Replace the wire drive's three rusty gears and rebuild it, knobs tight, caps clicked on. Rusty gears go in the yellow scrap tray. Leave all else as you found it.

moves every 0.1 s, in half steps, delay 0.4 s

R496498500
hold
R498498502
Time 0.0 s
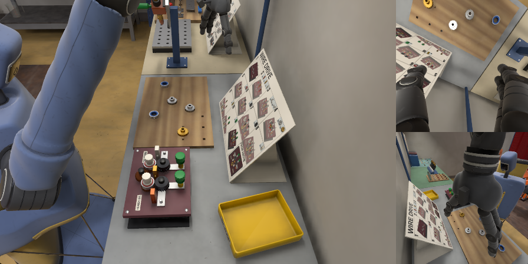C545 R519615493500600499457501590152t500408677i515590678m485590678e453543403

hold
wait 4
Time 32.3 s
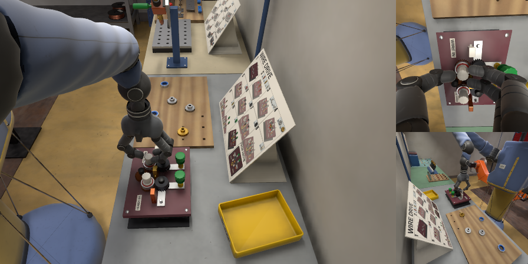C545 R461655379500600500600500494023t500476658i515521659m485522660e454516285

R498496504498592500500e505516493
R498496502498592500500
R498498502500592500500e501510492
R498498502500592500500
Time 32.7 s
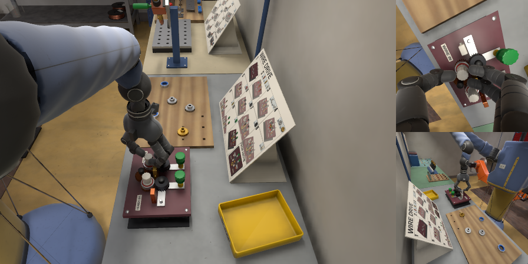C545 R462655379500600500586500450023t500476659i515522660m485522660e456521282

R498498502500592500500
R498498500498592500500e505518491
R498498500498592500500
R498498502500592498500e501510494
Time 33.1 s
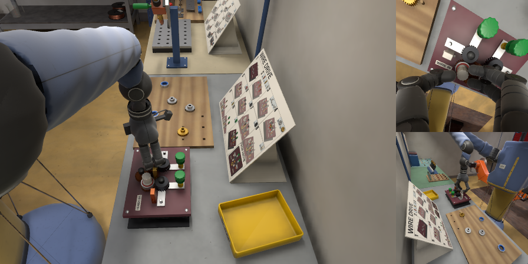C545 R462655380500600500532500405023t500476659i515522660m485522660e457523281

R498498502500592498500
R498496500500592500500
R498498500498592500500e503512492
R498498500498592500500
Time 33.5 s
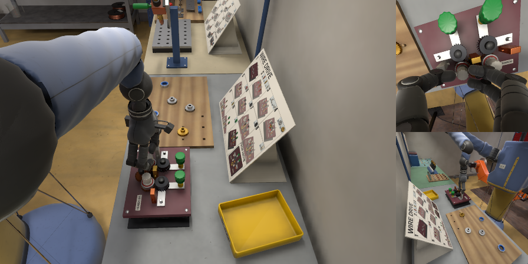C545 R462655380499600500463500407023t500476659i515522660m485522660e458526280

R498496502500592500500e501510494
R498496500500590500500e497500494
R498498500500590500500e496494498
R498498502500590500500
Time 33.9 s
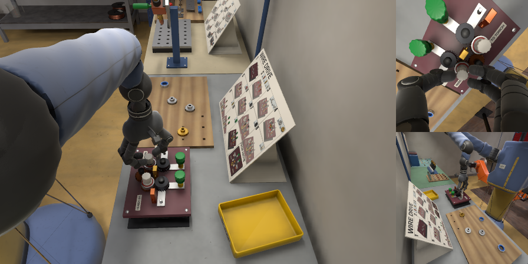C545 R462655379500600500411500454023t500476659i515522660m485522660e458528279

R498496500500590500500e501510494
R496498500498592500500
R496498500498594500500e504512496
R496498500500592500500
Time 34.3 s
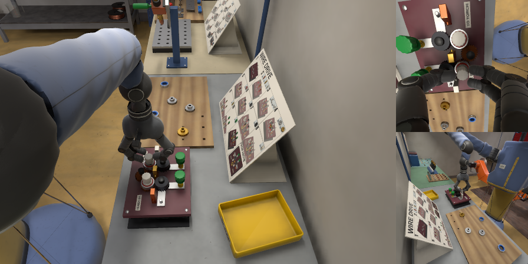C545 R462655379500600501402500522023t500476659i515522660m485522660e458528279

R496496500500592500500e501514490
R496498500500592500500
R498498502500592500500e502510496
R498498502498592500500
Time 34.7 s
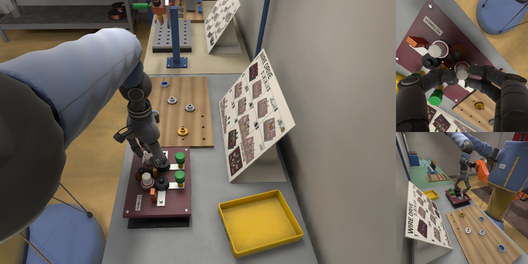C545 R462655379500600500440500580023t500476659i515522660m485522660e459530279

R496496502498592500500
R496498502500592500500e501514494
R496498502500594500500t500506500i500495500m500495500
R496496502500592500500e500508496
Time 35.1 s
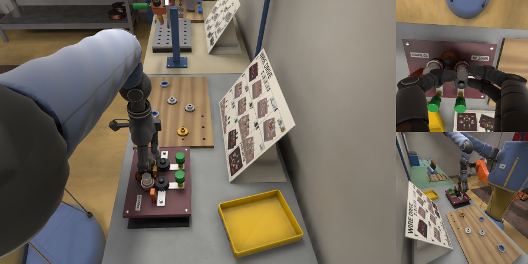C545 R462655379500600500507500600023t500476659i515522660m485522660e459532278

R496498502500582500500i500495500m500495500
R496498504500550498500t500499499i500500499m500500499
R498498504t500501498i500499499m500499499
Rt500502498
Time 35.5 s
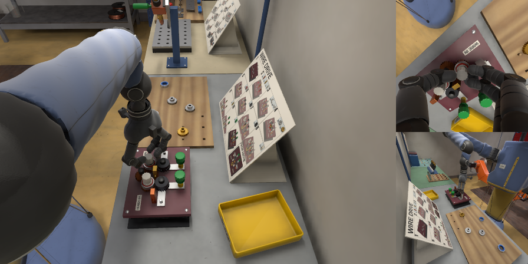C545 R462655379500600500571500571018t500479659i515520660m485520660e460534277

Rt500503499i500498500m500498500
R498498502500490500500i500498499
R498498502500456500500t500503499m500498499
R498496502500422500500t500504499i500498500m500497499e498496498
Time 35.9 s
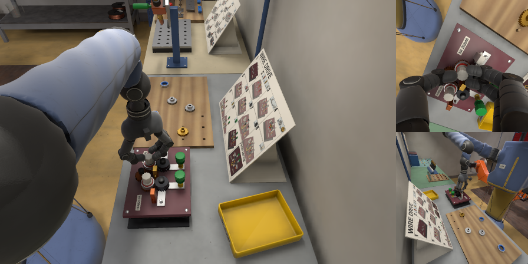C545 R462655379500600500589500546015t500480658i515517660m485517660e460534277

R500496502500408500500i500498500
R500498502500406500500t500505498m500496498e496492498
R500498500500406500500
R500498502500404500500
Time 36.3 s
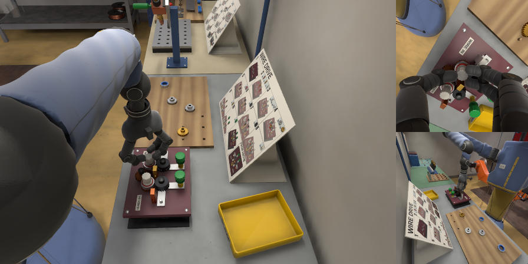C545 R462655379500600500577500564014t500480658i515515659m485517660e460535277

R500498502500406500500i500498499e498494498
R500498502500406500500t500506498
R500498502500406500500e498494500
R500498504500406500500
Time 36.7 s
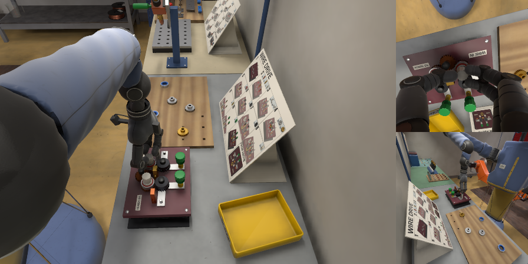C545 R462654379500600500516500599013t500480659i515515659m485517660e459532278

R500498504500404498500t500507497i500496498m500494498e498494500
R500498504502404498500
R500500504500406500500e498496498
R500500504500406500500t500508496i500495498m500493497
